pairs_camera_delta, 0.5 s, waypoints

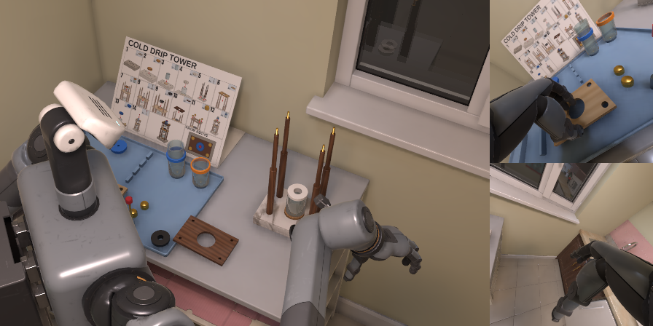R 250 194 1262, -3 69 72, 92 -27 30, 96, tips 17 -13 122, 29 106 123, 6 107 125, -18 107 121. L -459 76 1947, -2 68 73, -46 64 -61, 42, tips 17 -18 124, 26 -76 125, 6 -76 125, -13 -40 66. Base. Camera 2315, 3 -69 -72

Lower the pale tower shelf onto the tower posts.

R: position x=+0 y=+0 z=+0 | L: position x=-6 y=+1 z=-1 rotation rx=-0.3 ry=-1.0 rz=+0.6 grip=+1 thumb thumb_x=+0 thumb_y=+0 thumb_z=+0 index index_x=+0 index_y=+0 index_z=+0 middle middle_x=+0 middle_y=+1 middle_z=+0 ring ring_x=+0 ring_y=+0 ring_z=+0 | base forward=+0 left=+0 turn_left=+0.0
